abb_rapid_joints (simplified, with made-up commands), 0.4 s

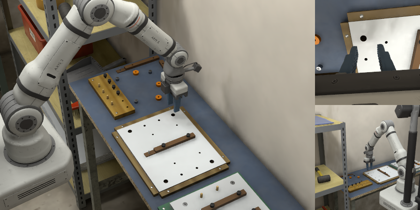R joints 7 35 105 -1 40 -2, 581 -68 75, -1 -1 -100, -8 -100 1, 36. Torso joints 544. Base. Camera -238 -1203 1344, 41 62 -67, 83 -55 0
MoveAbsJ [7.3,35.2,105.2,-0.5,39.9,-2.1], v10, fine, tool0;
g_MoveTo 35.8;
Set_torso [543.8];
Set_base [0.0,0.0,0.0];

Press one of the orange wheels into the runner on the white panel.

MoveAbsJ [-5.0,38.7,102.4,0.0,39.3,9.8], v300, fine, tool0;
Set_base [0.1,0.0,0.0];
